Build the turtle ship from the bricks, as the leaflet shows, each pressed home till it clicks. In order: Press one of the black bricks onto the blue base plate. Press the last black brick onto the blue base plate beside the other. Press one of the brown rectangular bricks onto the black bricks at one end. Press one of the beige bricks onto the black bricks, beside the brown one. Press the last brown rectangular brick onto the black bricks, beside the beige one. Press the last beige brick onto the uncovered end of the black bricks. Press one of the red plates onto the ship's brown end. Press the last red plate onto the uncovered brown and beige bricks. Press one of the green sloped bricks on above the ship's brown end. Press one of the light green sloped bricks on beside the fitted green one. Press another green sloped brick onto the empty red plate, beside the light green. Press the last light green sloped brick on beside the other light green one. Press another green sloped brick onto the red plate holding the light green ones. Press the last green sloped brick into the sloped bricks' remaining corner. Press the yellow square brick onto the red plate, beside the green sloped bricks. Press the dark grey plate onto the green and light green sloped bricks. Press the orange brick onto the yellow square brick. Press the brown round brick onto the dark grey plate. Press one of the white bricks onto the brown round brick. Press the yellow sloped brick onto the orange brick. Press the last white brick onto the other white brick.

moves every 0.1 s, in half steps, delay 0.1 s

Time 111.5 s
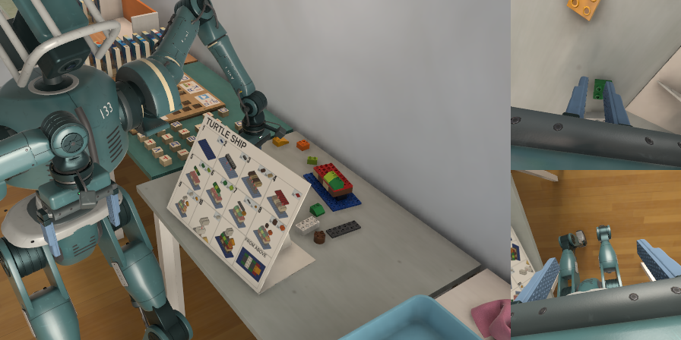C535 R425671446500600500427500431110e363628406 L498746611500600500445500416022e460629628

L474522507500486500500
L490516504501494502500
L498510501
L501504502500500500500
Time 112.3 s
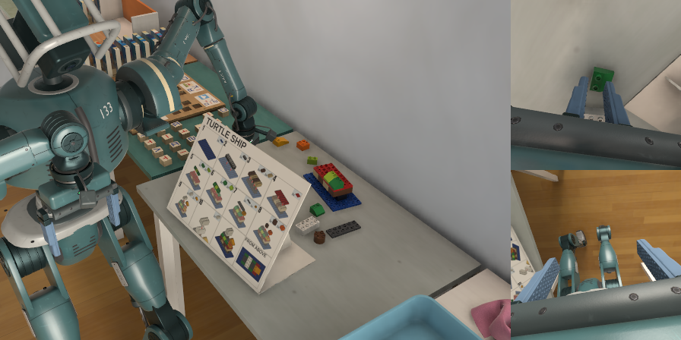C535 R425671446500600500428500431110e363628406 L493750612500600500453500412022e460629628

L499512498
L500508500
hold
hold
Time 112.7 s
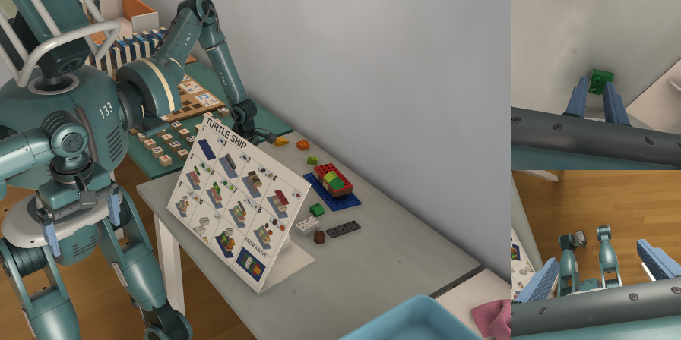C535 R425671446500600500428500431110e363628406 L493752612500600500453500412022e462631628

L500500500500500500477
hold
hold
hold
hold
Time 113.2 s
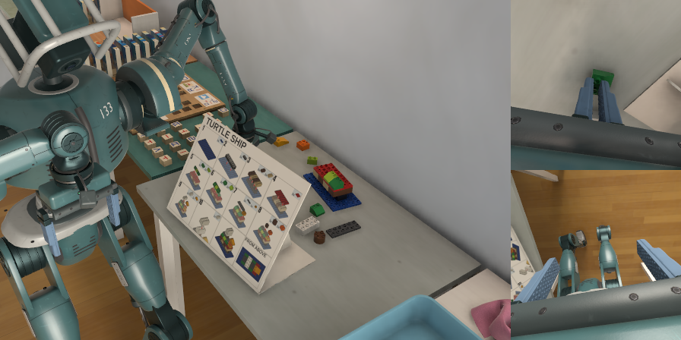C535 R425671446500600500428500431110e363628406 L493752612500600500453500412009e462631628

hold
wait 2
L507488499500502500500
L519472497500504500500
L549456492500512500500e492492499
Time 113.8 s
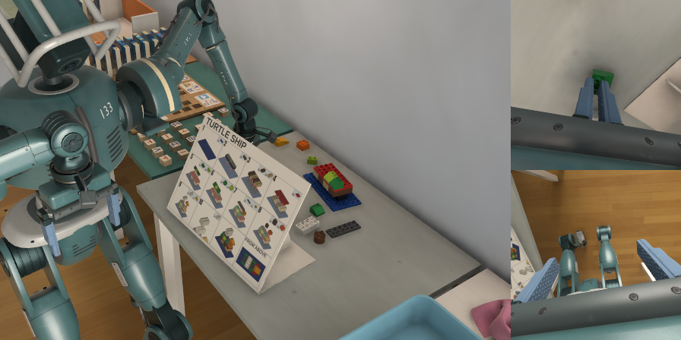C535 R425671446500600500428500431110e363628406 L494750612500600500452500412008e461630628

L580448489500520500500e501502502
L600440484500526500500e516510500
L610434484500530500500e524512497
L612430482500534500500e533520495
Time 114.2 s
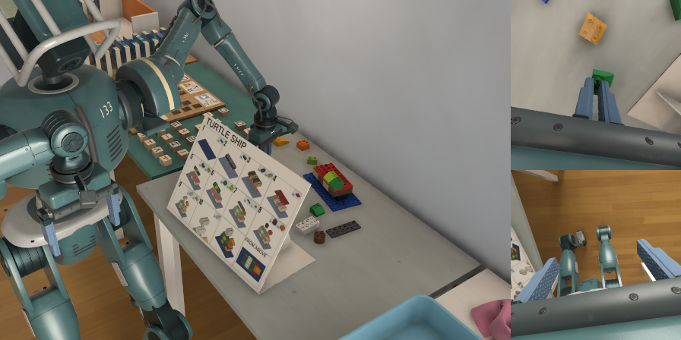C535 R425671446500600500428500431110e363628406 L515737609500600500437500423008e463630628

L612434482500534500500e544528493
L605452483500534500500e550532491
L596474486500532500500
L600496484502532499500
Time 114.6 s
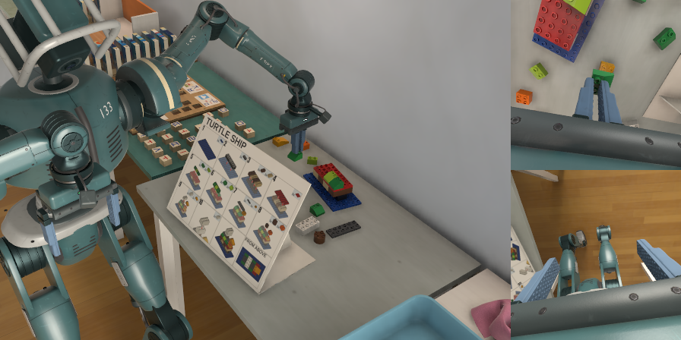C535 R425671446500600500428500431110e363628406 L535727605499600500421499439008e471635626

L603512485502532499500
L582524487502528499500
L554526493502522499500
L527520498500514497500
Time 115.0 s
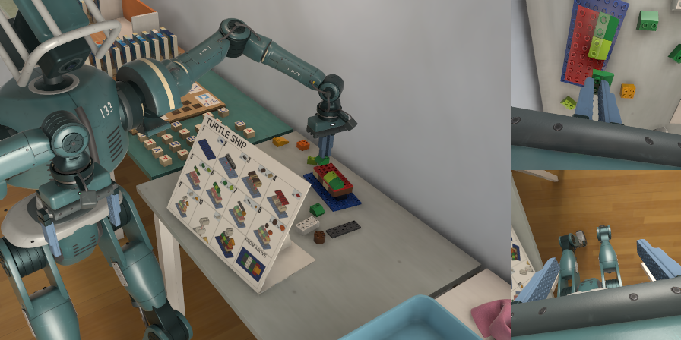C535 R425671446500600500428500431110e363628406 L555730602499600500409499459008e488646619

L510516499
L500510500500502500500
hold
hold
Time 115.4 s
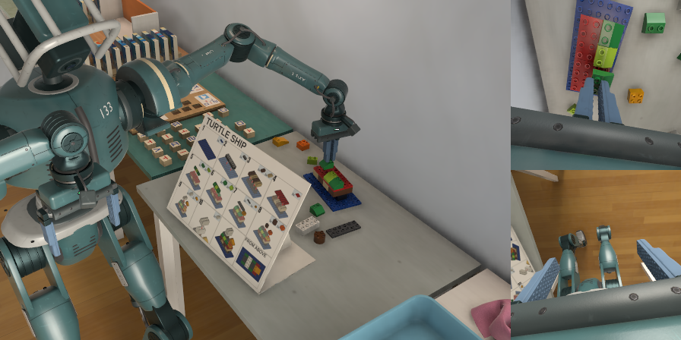C535 R425671446500600500428500431110e363628406 L556732602500600500408500462008e489647618

hold
L501502502
L501506504
L501516504
L501522502
L500524500
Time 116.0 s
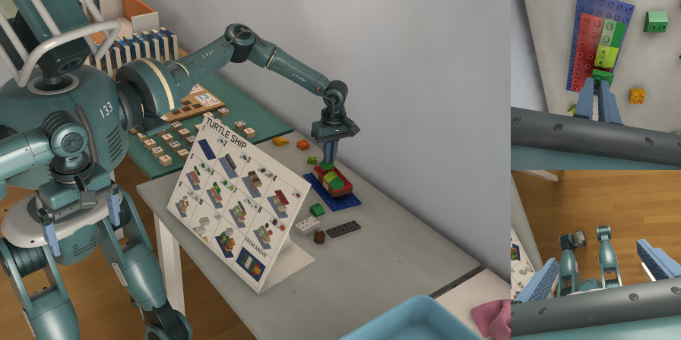C535 R425671446500600500428500431110e363628406 L556734603500600500408500462008e490648618

L499520498
L500512497
L502506496
L500504497
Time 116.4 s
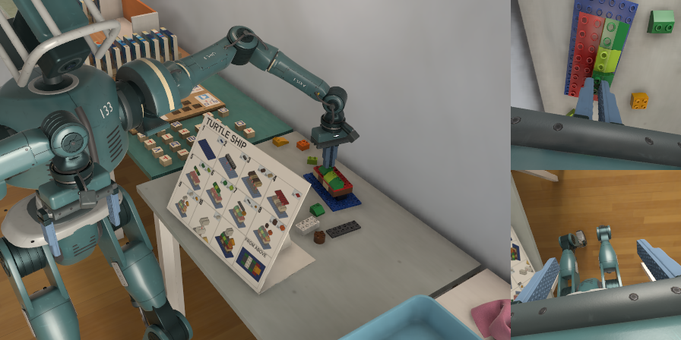C535 R425671446500600500428500431110e363628406 L556738602500600500408500462008e491649617

L500504500
L500504500
L500506500
L500510500
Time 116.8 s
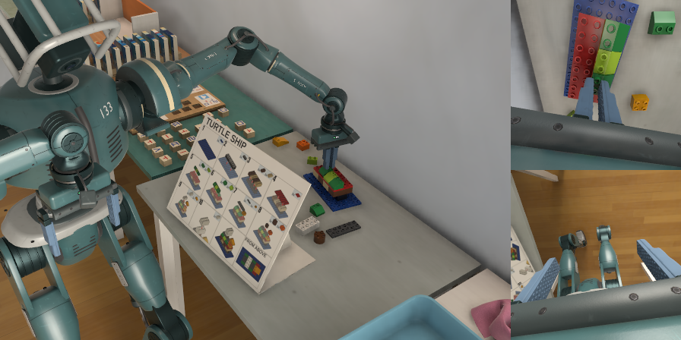C535 R425671446500600500428500431110e363628406 L556739602500600500408500462008e491649617

L500514500
L500520500
L500522500
L500524500
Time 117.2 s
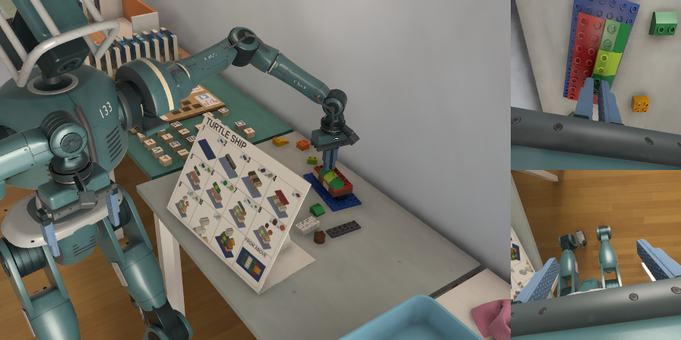C535 R424671446500600500428500431110e363628406 L556740602500600500408500461008e492650616

L500528500
hold
hold
L500516500
